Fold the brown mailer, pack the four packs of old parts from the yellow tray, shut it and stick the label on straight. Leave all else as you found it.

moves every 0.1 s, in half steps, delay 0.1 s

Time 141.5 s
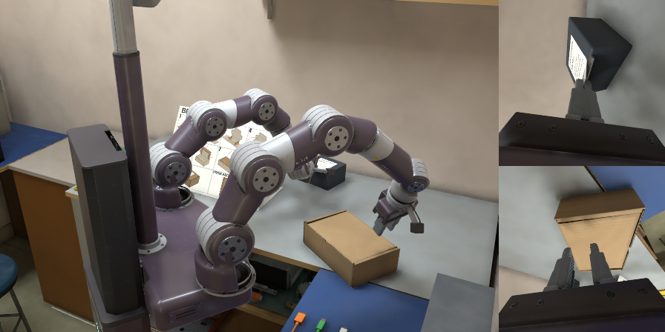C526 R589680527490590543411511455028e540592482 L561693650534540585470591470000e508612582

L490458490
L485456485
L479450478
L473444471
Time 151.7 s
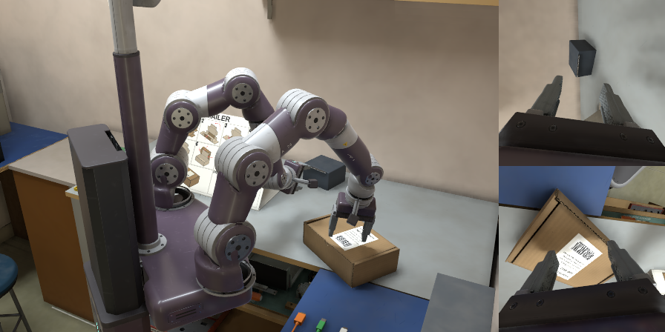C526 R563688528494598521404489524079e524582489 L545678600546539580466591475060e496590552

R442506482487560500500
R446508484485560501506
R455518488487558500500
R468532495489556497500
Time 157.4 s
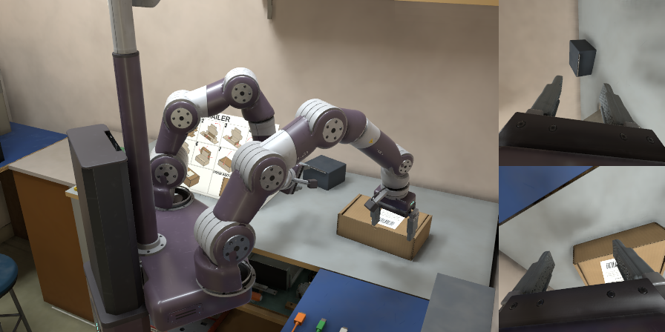C526 R597683530512598517427497568094e538591491 L545678600546539580466591475060e496590552

done
